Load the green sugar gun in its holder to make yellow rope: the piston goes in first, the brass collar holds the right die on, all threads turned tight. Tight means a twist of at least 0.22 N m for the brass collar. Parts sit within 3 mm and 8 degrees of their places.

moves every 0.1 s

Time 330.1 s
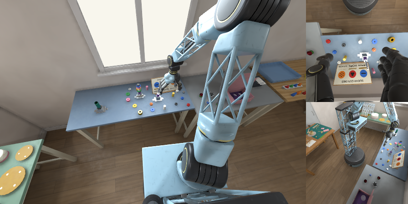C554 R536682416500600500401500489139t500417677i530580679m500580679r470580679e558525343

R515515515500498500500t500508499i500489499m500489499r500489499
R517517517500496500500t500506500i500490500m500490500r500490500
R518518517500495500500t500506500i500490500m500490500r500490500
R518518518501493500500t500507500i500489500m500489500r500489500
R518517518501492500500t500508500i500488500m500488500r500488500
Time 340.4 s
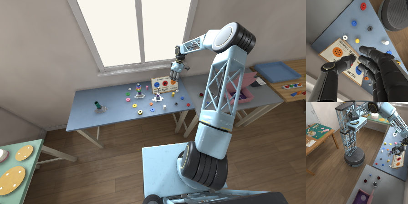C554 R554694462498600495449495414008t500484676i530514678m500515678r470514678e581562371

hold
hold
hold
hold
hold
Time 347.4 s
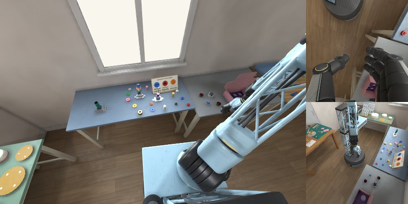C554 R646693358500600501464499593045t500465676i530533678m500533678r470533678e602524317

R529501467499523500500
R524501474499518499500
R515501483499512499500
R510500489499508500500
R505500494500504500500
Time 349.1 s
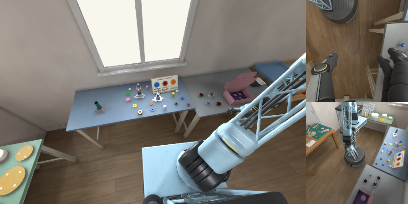C554 R656693347500600500489500599134t500422681i530604671m500579682r470604671e605525313

Rt500479494i500522487r500522487
Rt500489496i500511493r500511492
Rt500495498i500507495r500507495
Ri500506495r500506496
Ri500505496r500504497 B500500495
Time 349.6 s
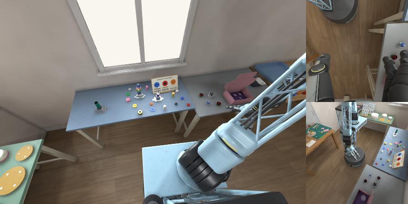C554 R656693347500600500489500599152t500407676i530621659m500590679r470622659e605525313

Rr500504497 B500500487
B500500477
R501500499 B500500468
B500500458
B500500450
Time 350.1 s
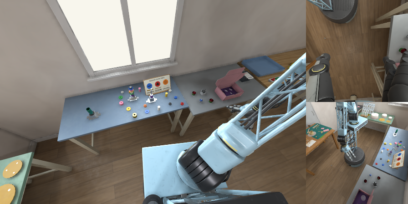C554 R656693347500600500489500599152t500407676i530625657m500590678r470625656e605525313

B500500443
R500500499 B500500437
B500500432
B500500427
B500500424
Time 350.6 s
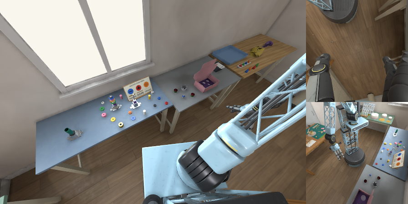C554 R656693346500600500489500599152t500407676i530625657m500590678r470625656e604525315

B500500422
B500500421
B500500421
B500500422
B500500425
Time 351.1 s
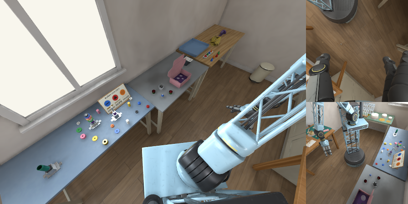C554 R656693346500600500489500599152t500407676i530625657m500590678r470625656e604525315

B500500429
B500500434
B500500440
B500500447
B500500455
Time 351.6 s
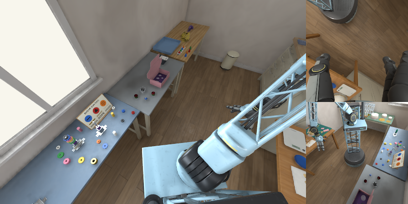C554 R656693347500600500489500599152t500407676i530625657m500590678r470625657e604525314

B500500464
B500500473
B500500482
R499500501 B500500491
hold
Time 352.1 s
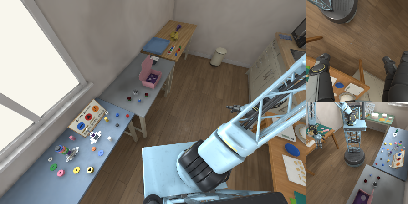C554 R656693347500600500489500599152t500407676i530625657m500590678r470625657e605525313

hold
hold
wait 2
R500502500
R500506500e500506500
R500510500e499510499
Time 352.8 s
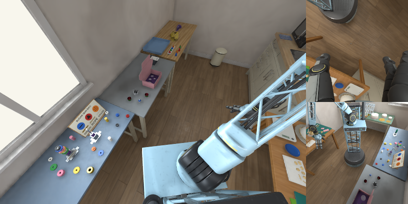C554 R656694347500600500489500599152t500407676i530625657m500590678r470625657e606526314

R499512500e499513499
R500514500e499515500
R500518500e500519500
R500522500e501522500
R500525500e502523501
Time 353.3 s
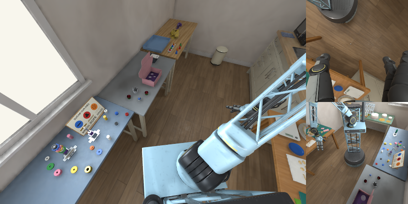C554 R656694347500600500489500599152t500407676i530625657m500590678r470625657e605525314

R500527500e503525502
R500525500e502524501
R500522499e500522500
R500521499e500521500
R499521500e500521500
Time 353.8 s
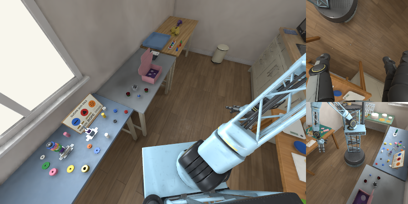C554 R656695347500600500489500599152t500407676i530625657m500590678r470625657e606526314

R499520501e499520500
R500520500e499520500
R500520500e499520499
R500521500e500521499
R500522500e500522500
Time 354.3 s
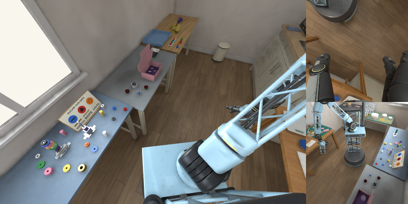C554 R656695347500600500489500599152t500407676i530625657m500590678r470625657e606527314

R500522500e500522500
R500522500e500522500
R500521500e500521500
R499521500e500521500
R500520500e499521500
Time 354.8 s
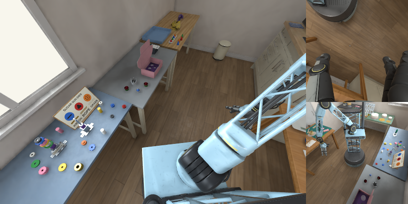C554 R656695347500600500489500599152t500407676i530625657m500590678r470625657e606527314

R500522500e500522500
R500521500e500522500
R500521500e500521500
R500520500e499520500
R500522500e501522500
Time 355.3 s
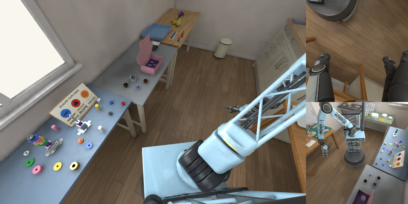C554 R656695347500600500489500599152t500407676i530625657m500590678r470625657e606526314

R500522500e500521500
R500520499e499521499
R499520500e499521499
R499522500e500522500
R500522500e500522500
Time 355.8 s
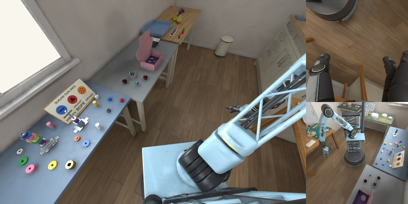C554 R655695347500600500489500599152t500407676i530625657m500590678r470625657e606526314

R500523500e501522500
R500520500e500521500
R500520500e499520500
R500521500e500521500
R500521500e500521500
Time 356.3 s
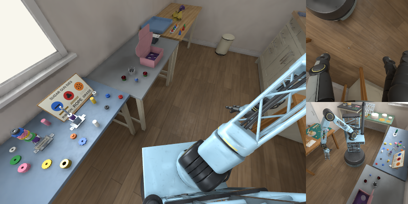C554 R656695347500600500489500599152t500407676i530625657m500590678r470625657e606526314

R500521500e500521500
R500520500e499521500
R500522500e500522500
R500522500e500522500
R500522500e500522500
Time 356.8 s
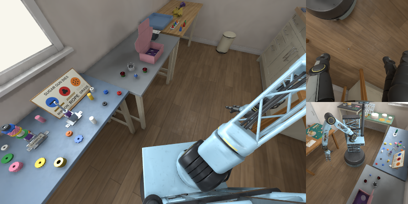C554 R656695347500600500489500599152t500407676i530625657m500590678r470625657e606526314

R500520500e499521499
R500517500e497519498
R500513499e496516497
R500510500e498511498
R500507500e500507500
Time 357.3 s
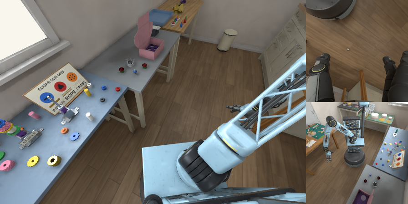C554 R656693347500600500489500599152t500407676i530625657m500590678r470625657e605525313

hold
hold
hold
hold
R500502500
R500506500e500506500
